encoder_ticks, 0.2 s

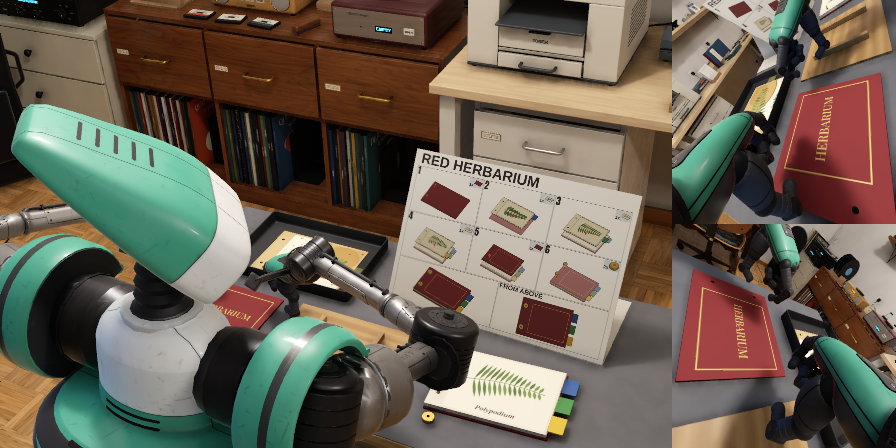R joints 75 11 -85 83 54 -44 19, 501 173 39, 7 12 -99, 51 85 14, 30, tips 16 16 107, 16 78 107, 6 44 75, -10 40 66, -22 39 60. L joints 71 82 -83 93 128 -43 -65, 489 362 40, 8 -11 -99, -62 78 -13, 30, tips 16 -16 107, 16 -78 107, 6 -44 74, -10 -40 66, -22 -39 59. Torso joints 237. Base. Camera -571 -680 1131, 69 46 -56, 52 -85 -7
2898,2174,1079,2997,2666,1544,2262,30,16,16,107,16,78,107,6,44,75,-10,40,66,-22,39,60,2856,2983,1107,3107,3500,1564,1312,30,16,-16,107,16,-78,107,6,-44,74,-10,-40,66,-22,-39,59,237,0,0,2048

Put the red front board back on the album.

2901,2095,1077,2918,2669,1526,2258,29,16,16,106,16,78,107,6,44,75,-10,40,66,-21,39,60,2849,2981,1117,3055,3506,1524,1277,30,16,-16,107,16,-77,107,6,-44,74,-10,-40,66,-22,-39,60,237,0,0,2048
